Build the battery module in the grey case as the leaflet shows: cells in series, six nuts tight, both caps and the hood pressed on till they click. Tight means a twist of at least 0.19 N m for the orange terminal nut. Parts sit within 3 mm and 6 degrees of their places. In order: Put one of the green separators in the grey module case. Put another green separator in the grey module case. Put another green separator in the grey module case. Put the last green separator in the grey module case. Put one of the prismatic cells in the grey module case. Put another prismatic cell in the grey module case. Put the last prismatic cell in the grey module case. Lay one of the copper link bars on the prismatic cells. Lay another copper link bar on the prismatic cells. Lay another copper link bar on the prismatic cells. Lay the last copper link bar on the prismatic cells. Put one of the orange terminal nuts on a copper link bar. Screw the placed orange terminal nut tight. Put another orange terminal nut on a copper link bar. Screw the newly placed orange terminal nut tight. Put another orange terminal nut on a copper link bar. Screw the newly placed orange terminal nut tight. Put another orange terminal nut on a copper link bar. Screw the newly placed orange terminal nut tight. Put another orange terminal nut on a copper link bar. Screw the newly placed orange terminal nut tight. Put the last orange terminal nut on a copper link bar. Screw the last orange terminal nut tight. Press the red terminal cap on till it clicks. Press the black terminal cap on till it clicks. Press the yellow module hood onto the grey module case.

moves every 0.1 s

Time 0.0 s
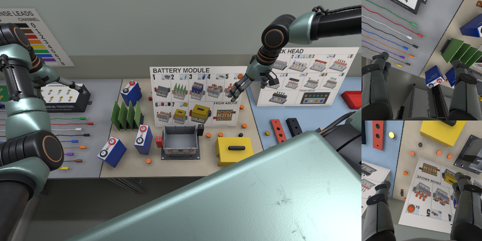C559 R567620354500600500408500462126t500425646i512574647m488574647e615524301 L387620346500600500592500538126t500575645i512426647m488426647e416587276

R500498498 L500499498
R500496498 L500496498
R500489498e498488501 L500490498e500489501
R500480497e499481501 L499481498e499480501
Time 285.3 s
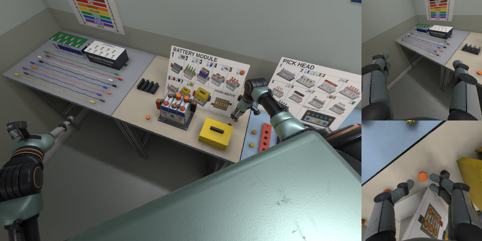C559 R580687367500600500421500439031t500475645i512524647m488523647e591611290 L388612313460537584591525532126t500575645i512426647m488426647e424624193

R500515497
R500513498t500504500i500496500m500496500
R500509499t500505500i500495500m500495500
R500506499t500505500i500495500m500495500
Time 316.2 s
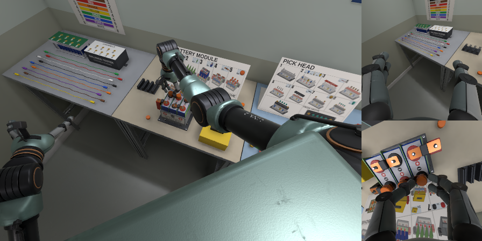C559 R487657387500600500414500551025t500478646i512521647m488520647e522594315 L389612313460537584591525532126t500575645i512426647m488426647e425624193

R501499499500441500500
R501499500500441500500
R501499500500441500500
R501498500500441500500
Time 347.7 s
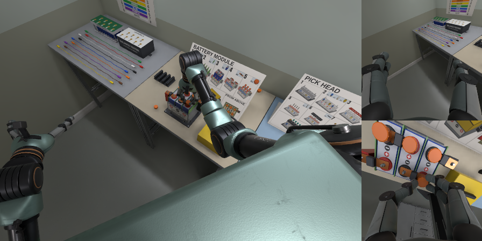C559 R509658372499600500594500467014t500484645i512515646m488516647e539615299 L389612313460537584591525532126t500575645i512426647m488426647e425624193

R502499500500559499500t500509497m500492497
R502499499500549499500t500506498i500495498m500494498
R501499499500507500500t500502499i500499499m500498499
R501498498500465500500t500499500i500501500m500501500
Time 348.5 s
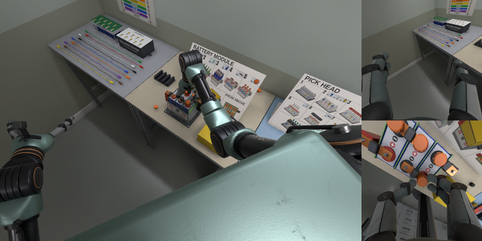C559 R509657371500600500599500513023t500480646i512519646m488520647e538615299 L389612313460537584591525532126t500575645i512426647m488426647e425624193

R501499498500440500500t500498500
R501499499500441500500i500501500
R501499499500441500500t500499500
R501499499500442500500
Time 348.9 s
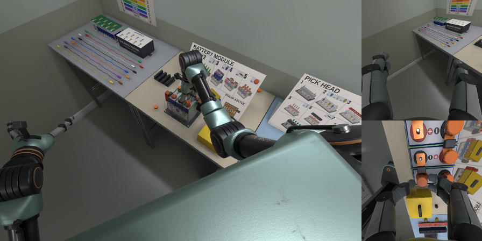C559 R509657371500600500555500584025t500478646i512520646m488521647e538615299 L389612313460537584591525532126t500575645i512426647m488426647e425624193

R501499498500441500500
R501499498500441501500
R502499499500440501500
R502499500500441500500
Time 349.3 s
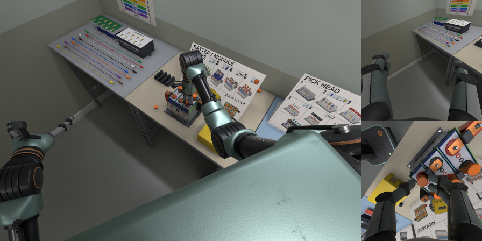C559 R510657371500600500473500596025t500478645i512521646m488521647e539615299 L389612313460537584591525532126t500575645i512426647m488426647e425624193

R502499500500440500500
R501499500500441500500
R501499500500440500500
R501499499500441500500
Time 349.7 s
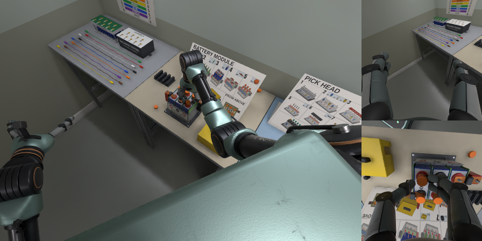C559 R510657371500600500410500543025t500478645i512521646m488521647e539615299 L389612313460537584591525532126t500575645i512426647m488426647e425624193

R501499499500441500500
R501499499500440500500
R500499500500441500500
R500499500500441500500
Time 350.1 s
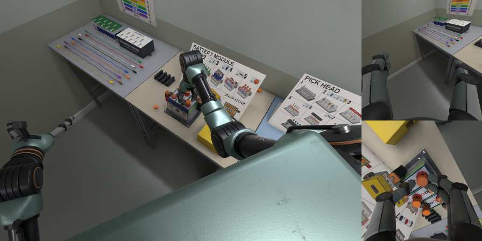C559 R510657372500600500408500461025t500478645i512521646m488521647e539615299 L389612313460537584591525532126t500575645i512426647m488426647e425624193

R500499500500440500500
R500500500500440501500
R500501499500440501500t500503500i500497500m500497500
R501501499500440500500t500505500i500495500m500495500
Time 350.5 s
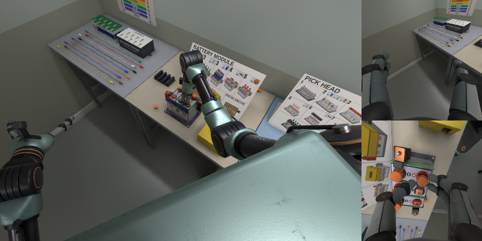C559 R510658372500600500470500405023t500480645i512519646m488520647e539615299 L389612313460537584591525532126t500575645i512426647m488426647e425624193

R500501499500441500500
R500500499500460500500t500505500i500495500m500495500
R500499499500483500500t500499500i500495500m500499500
Rt500503499i500498499m500498499
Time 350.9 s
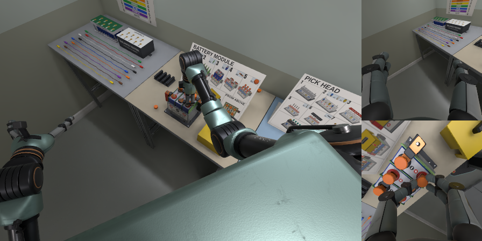C559 R509658372500600500516500401017t500482646i512516647m488516647e539615299 L389612313460537584591525532126t500575645i512426647m488426647e425624193

Rt500507497i500496498m500496498
R501500499501502500500t500508497
R501500499501519500500
R501499499500542500500i500495499m500495499
R501499499500555500500
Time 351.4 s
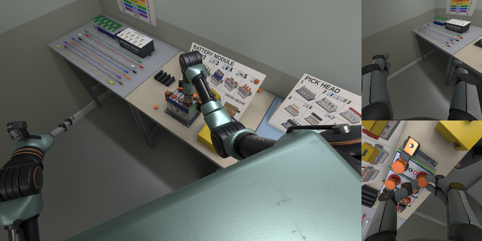C559 R510658372500600500487500401015t500484645i512516646m488516646e539615299 L389612313460537584591525532126t500575645i512426647m488426647e425624193

R502499499500558500500t500507498
R501499499500559500500t500508497i500494498m500494498
R501500498500559500500t500509497i500493497m500493497
R501500498500560500500
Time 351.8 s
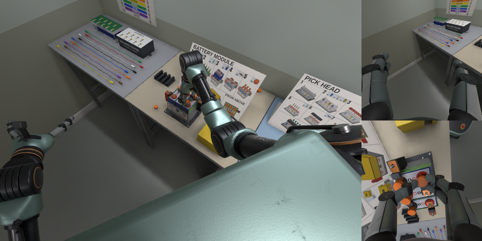C559 R510658372500600500418500443014t500484645i512515646m488515646e539615299 L388612313460537584591525532126t500575645i512426647m488426647e425624193

R501500498500560500500
R501499498500559500500i500494498m500494498
R501499498500559500500
R500500499500561500500
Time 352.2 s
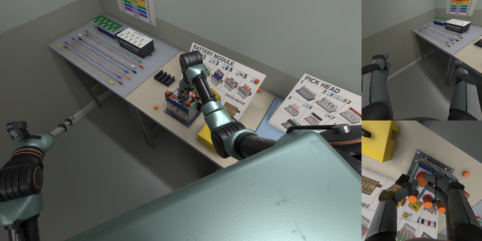C559 R510658371500600500403500525014t500484645i512515646m488515646e539615299 L389612313460537584591525532126t500575645i512426647m488426647e425624193

R500500499500560500500
R500499499500558500500
R500500499501560500500
R500500499501559500500
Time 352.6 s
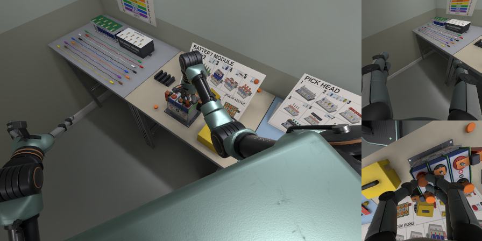C559 R510658371500600500455500589014t500484645i512515646m488515646e539615299 L388612313460537584591525532126t500575645i512426647m488426647e425624193

R500500499500560500500
R500500499500559500500
R500499500500559500500
R500499500500561500500
